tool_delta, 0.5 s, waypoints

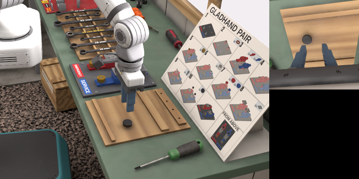R 18 698 938, 0 100 0, -34 0 94, 34. Base. Camera 775, 3 57 82, 100 -5 0

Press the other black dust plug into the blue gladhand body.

R505481531501500500500 B500500500
